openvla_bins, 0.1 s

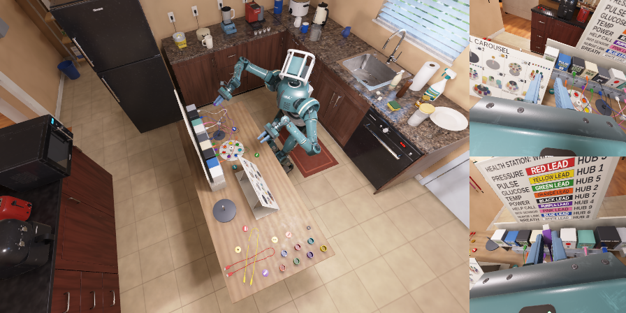R -140 -404 1539, -70 70 15, -57 -67 47, 17. L 182 -117 1423, -76 63 16, -49 -72 49, 27. Base. Camera 1508, -8 -53 -84

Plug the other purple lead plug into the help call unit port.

126 123 133 129 132 132 0 128 128 128 128 128 128 62 128 128 128
